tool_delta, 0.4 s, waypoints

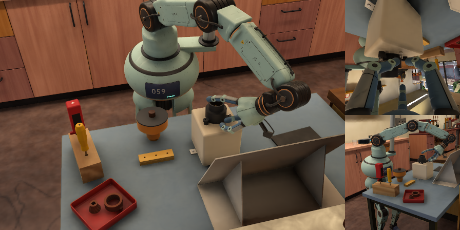R 142 711 889, -62 65 43, -77 -38 -52, 59, tips 0 -15 146, 13 8 147, -71 41 147. Base. Camera 886, -2 61 79, 100 3 0

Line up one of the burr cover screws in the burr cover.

R501495508500500500500t500499500i500500500m500500500 B500500500
